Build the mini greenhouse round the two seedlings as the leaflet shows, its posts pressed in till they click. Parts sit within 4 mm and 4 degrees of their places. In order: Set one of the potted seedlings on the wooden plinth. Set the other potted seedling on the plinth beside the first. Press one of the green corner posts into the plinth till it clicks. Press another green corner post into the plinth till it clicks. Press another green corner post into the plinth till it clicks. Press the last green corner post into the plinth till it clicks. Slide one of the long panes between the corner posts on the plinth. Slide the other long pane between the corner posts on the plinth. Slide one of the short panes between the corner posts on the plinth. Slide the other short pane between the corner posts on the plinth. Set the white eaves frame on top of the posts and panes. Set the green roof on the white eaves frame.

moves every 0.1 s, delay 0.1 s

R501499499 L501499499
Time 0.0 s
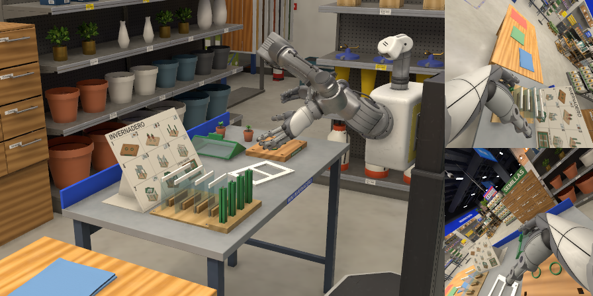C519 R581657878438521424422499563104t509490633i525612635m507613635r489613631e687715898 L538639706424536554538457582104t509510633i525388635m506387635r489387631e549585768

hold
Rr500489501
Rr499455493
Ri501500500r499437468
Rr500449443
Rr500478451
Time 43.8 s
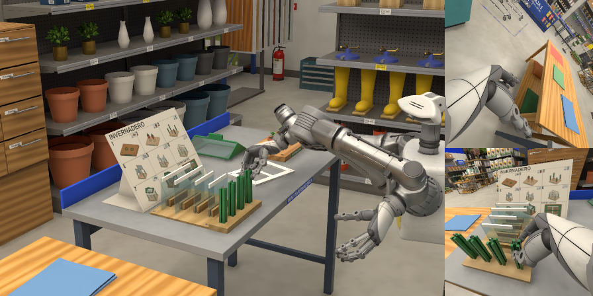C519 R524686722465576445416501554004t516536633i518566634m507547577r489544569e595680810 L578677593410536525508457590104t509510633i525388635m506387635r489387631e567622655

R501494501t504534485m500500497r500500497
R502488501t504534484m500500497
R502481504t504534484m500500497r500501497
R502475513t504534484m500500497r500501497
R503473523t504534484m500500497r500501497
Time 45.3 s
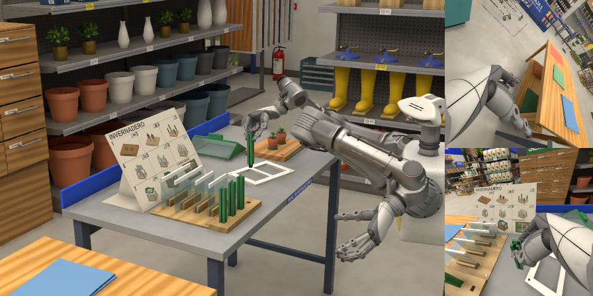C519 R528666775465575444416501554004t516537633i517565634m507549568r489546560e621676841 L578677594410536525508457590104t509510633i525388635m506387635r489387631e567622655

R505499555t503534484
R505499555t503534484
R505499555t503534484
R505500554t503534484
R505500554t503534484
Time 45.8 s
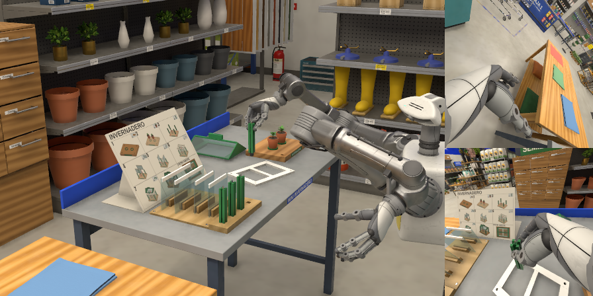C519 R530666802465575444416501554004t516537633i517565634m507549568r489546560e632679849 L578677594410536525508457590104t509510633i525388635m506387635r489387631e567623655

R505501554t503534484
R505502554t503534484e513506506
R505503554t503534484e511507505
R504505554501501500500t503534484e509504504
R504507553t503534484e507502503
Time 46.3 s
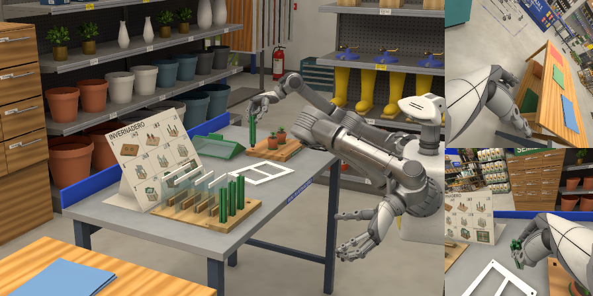C519 R533667832465575444416501554004t516537633i517565634m507549568r489546560e641681854 L578677594410536525508457590104t509510633i525388635m506387635r489387631e567623655

R504510550t503534484e504505501
R504513547t503534484e503504501
R504516536t503534484e504505501
R503516525t503534484e503508500
R502511513t503534484
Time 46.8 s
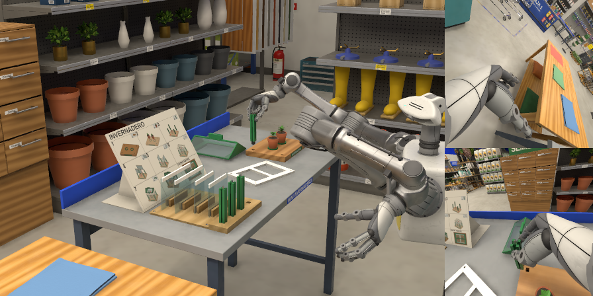C519 R535675860465576445416501554004t516537633i517565634m507549568r489546560e645683855 L578677594410536525508457590104t509510633i525388635m506387635r489387631e567623655

R501507505t503534484
R501502501t503534484
R501500500t503534484
Rt503534484
Rt503534484
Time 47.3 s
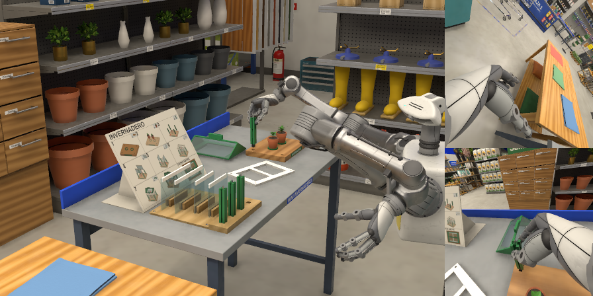C519 R535678863465576445416501555004t516537633i517565634m507549568r489546560e645685855 L578677594410536525508457590104t509510633i525388635m506387635r489387631e567623655

Rt503534484
Rt503534484
Rt503534484
Rt503534484
R500498497t503534484
Rt503534484
Rt503534484
Rt503534484
Rt503534484
Rt503534484
R501499498500500501500t503534484
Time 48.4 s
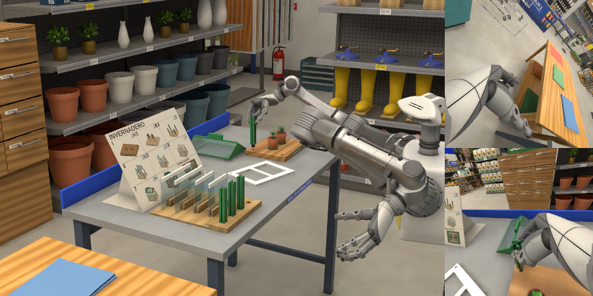C519 R535678862465576445416501555004t516537633i517565634m507549568r489546560e645684855 L578677594410536525508457590104t509510633i525388635m506387635r489387631e567623655

R501500498t503534484
R502501498500499501500t502534484
R503502498500499501500t502534484
R502504498500499501500t502534484
R501504498t502534484
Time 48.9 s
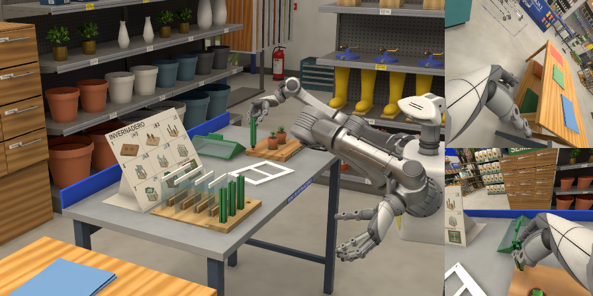C519 R535679862464575445416500554004t516537633i517565634m507549568r489546560e646686855 L578677594410536525508457590104t509510633i525388635m506387635r489387631e567623655

R501504498500500501500t502534484
R501505499t502534484
R501508499t502534484
R501510499t502534484
R501511499t502534484
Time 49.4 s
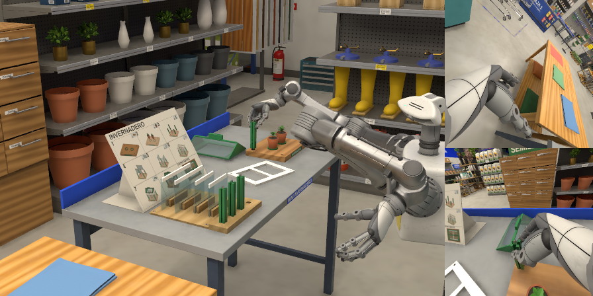C519 R535684861464575445416499554004t516537633i517565634m507549568r489546560e648689856 L578677594410536525508457590104t509510633i525388635m506387635r489387631e567623655

R501512499t502534484
R501513499t502533484
R499513500t502533485
R498510500t504534484
R499504499t504534484
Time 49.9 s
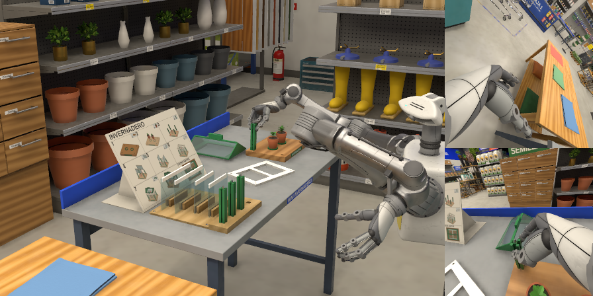C519 R536685861462574445416498554004t516537633i517566634m507549568r489546560e649691856 L578677593410536525508457590104t509510633i525388635m506387635r489387631e567623655

R500501499t504533484
R500500499t504534484i506467483
Rt504534484
Rt504534484
Rt504534484
Rt504534484
Rt504534484
Rt502520493i503481493
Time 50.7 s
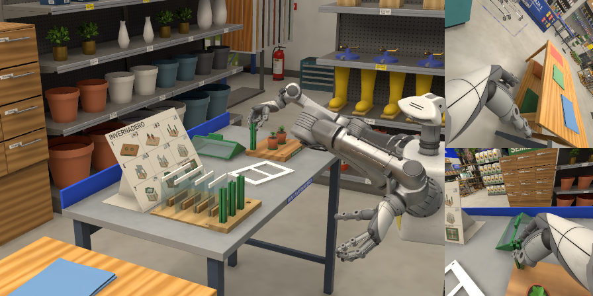C519 R536685861463575445416499554004t516537633i518566635m507549568r489546560e648690856 L578677594410536525508457590104t509510633i525388635m506387635r489387631e567623655

Rt500502500i500498500
Rt500499500i500501500
hold
Rt500500499i500500499
Rt500500499i500501500
R501498499t500497500i500503500
R502495501t499493500i500506500m500499505r500498504
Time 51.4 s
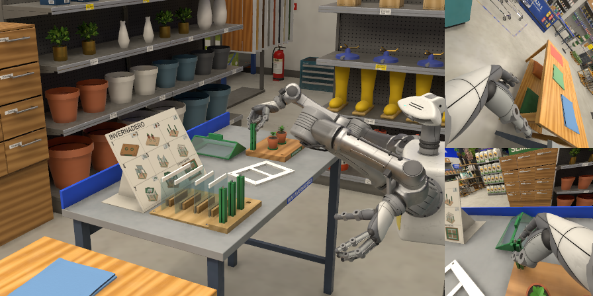C519 R535685861464575445416499554008t516534633i517568635m507549568r489546560e648690856 L578677594410536525508457590104t509510633i525388635m506387635r489387631e567623655

R504490504t499493501i499506501m500498508r500497507
R507483505t499496501i499503501m500498508r500497507
R507477500t499496501i499503501m500500506r500499506
R504473489m500500502r500500504
R501473475i500501500m499500502
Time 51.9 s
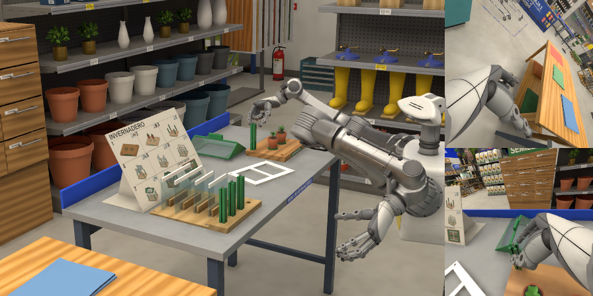C519 R538679863464575444416499554018t515527634i516575636m507546577r489543568e648686856 L578677594410536525508457590104t509510633i525388635m506387635r489387631e567623655

R498476463m499500502
R496481454500500499500r500500501
R496485449m500501502e488496495
R495489447e488500495
R495492446e486498494
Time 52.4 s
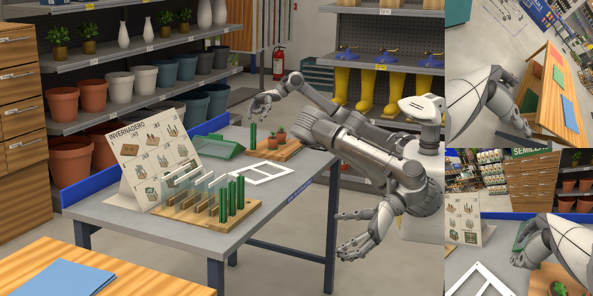C519 R536668843464575445416500554021t514525634i517577636m506547579r489543571e646682855 L578677594410536525508457590104t509510633i525388635m506387635r489387631e567623655

R495494446e486497494
R495495446e483497493
R496496446500500500500e480497491
R495498446e476497489
R495498446500500499500
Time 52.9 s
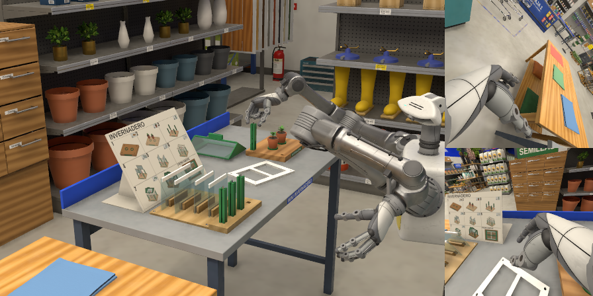C519 R533665814464575445416499554021t514525634i517577636m507547580r489543571e638680852 L578677594410536525508457590104t509510633i525388635m506387635r489387631e567623655

R496499446
R496499446
R495500446
R495501446
R495501446e469496475
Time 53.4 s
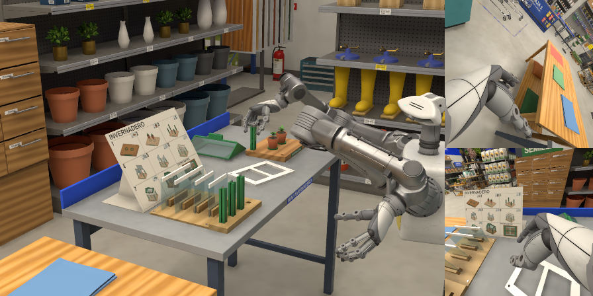C519 R529665785465576445416500555021t514525634i517577636m507547580r489543571e625676844 L578677594410536525508457590104t509510633i525388635m506387635r489387631e567622655

R496501447501500500500e468496472
R496502447
R496503447500500500500
R495504447
R495504447
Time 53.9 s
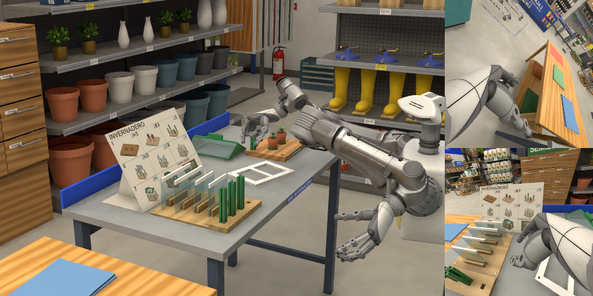C519 R526667755465576446416500555021t514525634i517577636m507547580r489543571e609673830 L578677593410536525508457590104t509510633i525388635m506387635r489387631e567622655

R496504447500500500500
R496506448
R496509450500500499500e477500460
R496510456
R496511466
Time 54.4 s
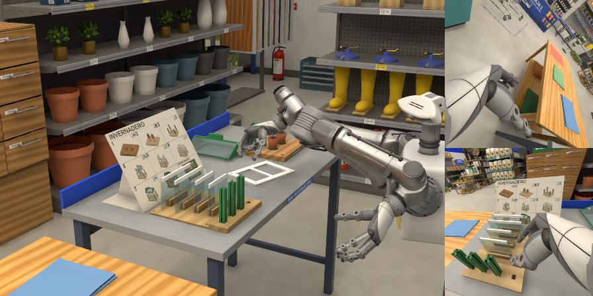C519 R523671726466577446416501555021t514525634i517577636m507547580r489543571e596670810 L578677593410536525508457590104t509510633i525388635m506387635r489387631e567622655

R497509477
R499506487
R500503495
hold
R501499500
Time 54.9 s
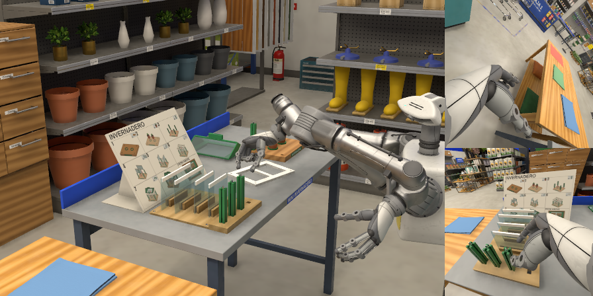C519 R521676715466577446416501555021t514525634i517577636m507547580r489543571e591670801 L578677593410536525508457590104t509510633i525388635m506387635r489387631e567622655

R501499500
hold
hold
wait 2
R502499502
R502499503
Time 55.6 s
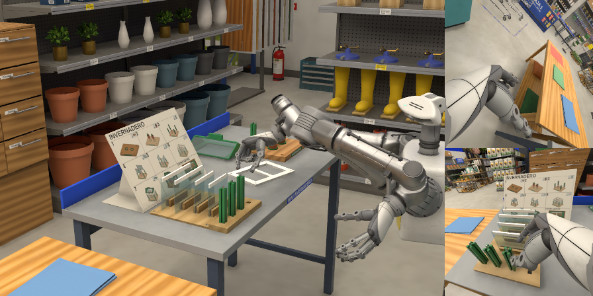C519 R520676715466577446416501555021t514525634i517577636m507547580r489543571e591671801 L578677593410536525508457590104t509510633i525388635m506387635r489387631e567622655

hold
hold
hold
R500502499
R499505497
R496511493
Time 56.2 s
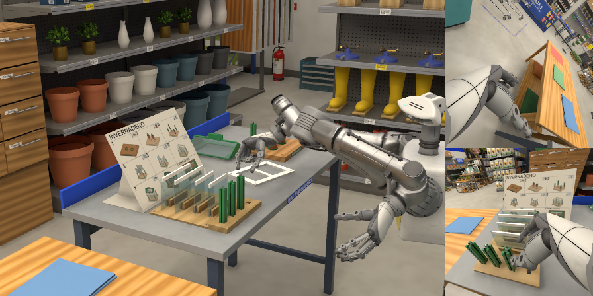C519 R520677715466577446416501555021t514525634i517577636m507547580r489543571e592671802 L578677593410536525508457590104t509510633i525388635m506387635r489387631e567622655

R494515490t501502500i500497500
R494516490t500504499i500495499
R495514491500501501500t501516496i501484496m500500498r500500498
R497509494t500502500i499498500m501500500r500501500
R498505497t500508498i501491498m500500499r500500499
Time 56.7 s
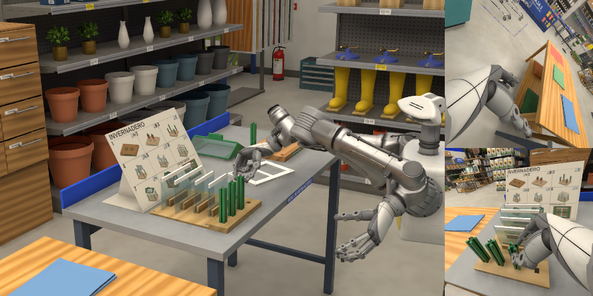C519 R517684709465577446417501555008t516533633i517568634m507547579r489543570e590675797 L578677593410536525508457590104t509510633i525388635m506387635r489387631e567622655

R500502499t501514496i503485495m500500496r500500497
R501500500t499496501i499505501m499500501r500500501
Rt499500500i499500500
Rt501515496i502485495m500500501r500501500
Rt503531488i505470487m500500496r500500497
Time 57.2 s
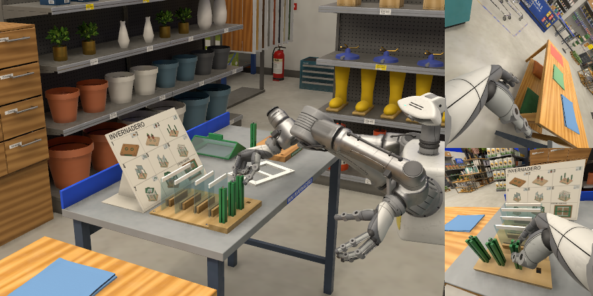C519 R516685709465577446417501555008t516533633i517567634m506547580r489544571e589675797 L578677593410536525508457590104t509510633i525388635m506387635r489387631e567622655

Rt503534485i506468484r500500497
Rt503533485i505468484m500500497r500500497
R501496500t504533485m500500497r500500497
R501493501t503532485m500500497r500500497
R502487502t504532485m500500497r500501497e500497499
